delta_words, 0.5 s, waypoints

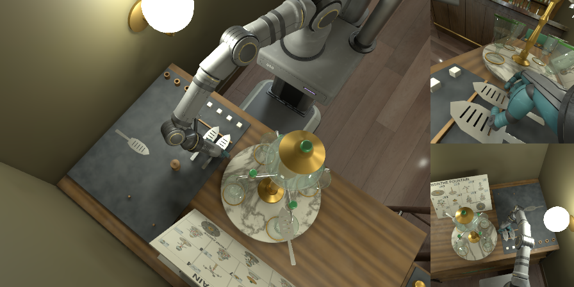R 11 1023 357, 25 91 34, 80 0 -60, 30, tips 14 10 91, 13 69 92, 5 37 62. Base. Camera 1044, 0 94 34, 100 0 0

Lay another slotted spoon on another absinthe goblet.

R right 1 down 3 away 1 tipaway 0 close 11t500506500i501491500m500500500 B500500500
